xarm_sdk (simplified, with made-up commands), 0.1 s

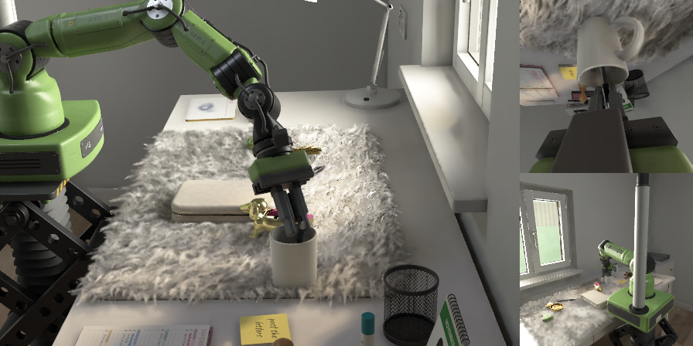R 568 -323 116, 28 -57 -77, 90 44 0, 13. Camera 601 -1466 697, -7 92 -39, 100 6 -5
arm.set_servo_cartesian([568.5, -322.6, 116.2, 180.0, 39.2, 116.1])
arm.set_gripper_position(121)

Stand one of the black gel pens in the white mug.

arm.set_servo_cartesian([568.4, -322.6, 116.8, 179.9, 39.1, 116.0])
arm.set_gripper_position(189)
